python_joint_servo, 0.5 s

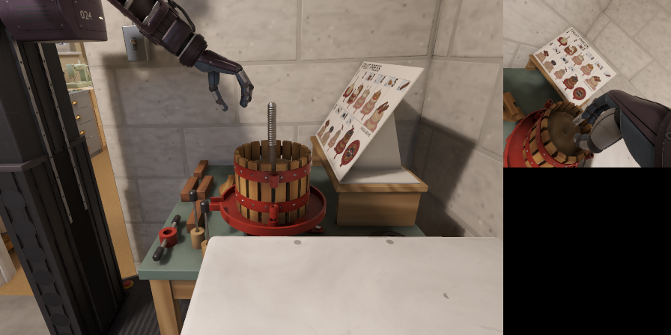R joints 88 55 -120 130 14 -56 92, 457 -128 322, 18 6 -98, 95 26 19, 26, tips 13 20 104, 18 58 105, 3 59 106, -11 59 102, -23 61 92. Torso joints 841. Base. Camera 523 -737 423, -5 92 -38, 100 4 -3
arm.servo_j([1.539, 0.958, -2.100, 2.262, 0.238, -0.976, 1.609])
arm.gripper.move(0.026)
arm.move_thumb(0.013, 0.020, 0.104)
arm.move_index(0.018, 0.058, 0.105)
arm.move_middle(0.003, 0.059, 0.106)
arm.move_ring(-0.011, 0.059, 0.102)
arm.move_little(-0.023, 0.061, 0.092)
torso.move(0.841)
base.move(0.000, 0.000, 0.000)

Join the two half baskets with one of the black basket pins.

arm.servo_j([1.541, 0.961, -2.100, 2.264, 0.239, -0.975, 1.607])
arm.gripper.move(0.071)
arm.move_thumb(0.013, -0.007, 0.104)
arm.move_index(0.020, 0.085, 0.105)
arm.move_middle(0.005, 0.083, 0.106)
arm.move_ring(-0.009, 0.034, 0.073)
arm.move_little(-0.018, 0.037, 0.074)
